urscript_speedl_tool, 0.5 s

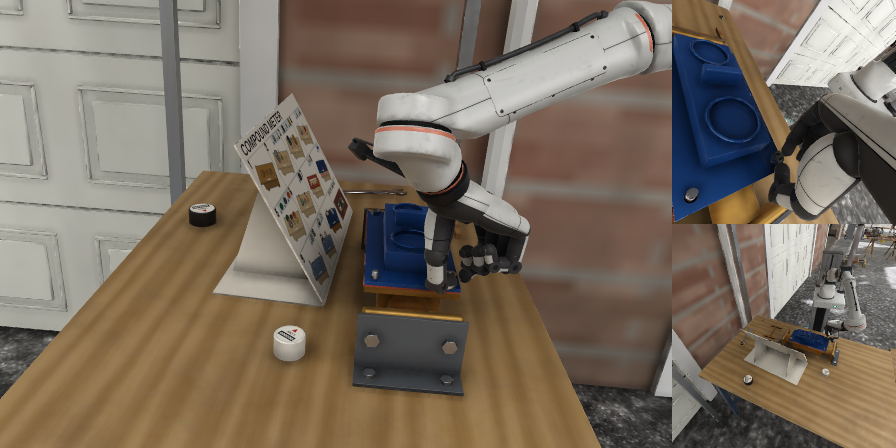R 199 406 729, 4 100 3, 80 -5 60, 3, tips 24 49 155, 26 85 157, 9 62 105, -14 58 93, -30 56 84. Base. Camera 516, 2 40 92, 100 -6 0

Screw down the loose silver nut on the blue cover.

speedl(in_tool([0.046, -0.014, -0.001, 0.00, 0.00, 0.00]), a=5)
rq_move(250)
set_thumb([0.001, 0.002, -0.001])
set_index([0.000, 0.000, 0.000])
set_middle([0.000, 0.000, 0.000])
set_ring([0.000, 0.000, 0.000])
set_little([-0.001, -0.002, 0.001])
set_base([0.000, 0.001, 0.002])
